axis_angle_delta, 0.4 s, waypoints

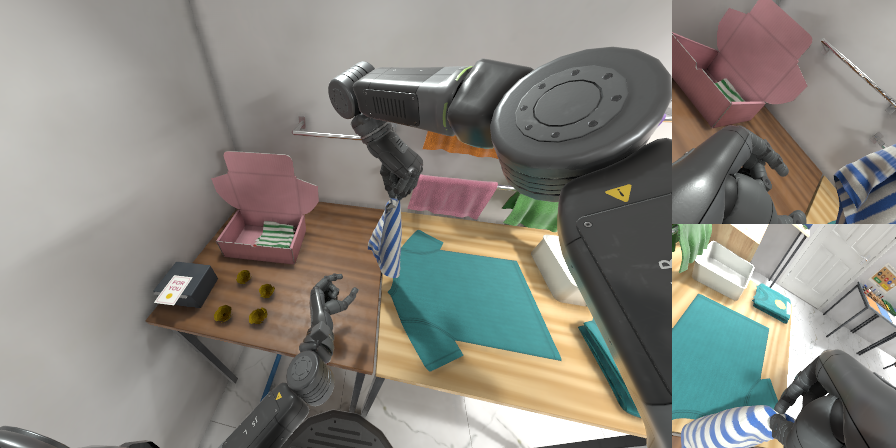R 514 -59 1132, 0 0 -100, -33 -94 0, 0, tips 16 40 122, 16 55 123, 7 45 63, -10 43 56, -22 42 51. L 412 35 915, 77 -62 -18, -63 -78 0, 24, tips 15 -20 124, 16 -74 125, 6 -44 74, -10 -40 66, -21 -40 59. Base. Head 8 42. Camera 80 12 1435, 72 10 -68, 14 -99 0

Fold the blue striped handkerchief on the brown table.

right position: 0.0 0.0 0.0; thumb: 0.0 0.2 -0.1; index: 0.0 -0.2 -0.1; middle: 0.0 0.0 0.0; ring: 0.0 0.0 0.0; little: 0.0 -0.1 0.1
left position: 0.0 0.0 0.0; gripper: 2.4; thumb: 0.0 0.0 0.0; index: 0.0 0.0 0.0; middle: 0.0 0.0 -0.1; ring: 0.0 0.0 0.0; little: 0.1 0.0 -0.1
base: 0.0 0.0 0.0
